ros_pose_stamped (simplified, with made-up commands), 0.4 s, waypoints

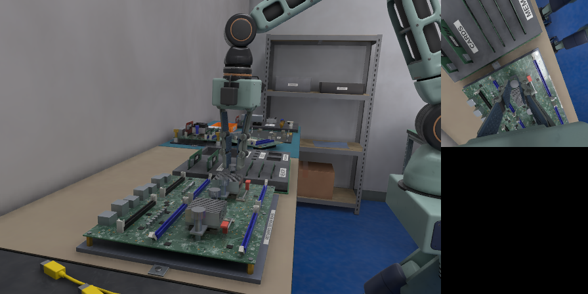R 481 72 68, 0 0 -100, -97 23 0, 21. Base. Camera 354 792 252, 21 -96 -21, -97 -22 3
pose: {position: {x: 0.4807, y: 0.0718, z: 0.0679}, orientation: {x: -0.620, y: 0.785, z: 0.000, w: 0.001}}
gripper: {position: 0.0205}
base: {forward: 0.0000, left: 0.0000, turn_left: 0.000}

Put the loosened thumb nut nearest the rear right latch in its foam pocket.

pose: {position: {x: 0.4808, y: 0.0729, z: 0.0694}, orientation: {x: -0.912, y: 0.411, z: -0.001, w: 0.003}}
gripper: {position: 0.0120}
base: {forward: 0.0000, left: 0.0001, turn_left: 0.000}
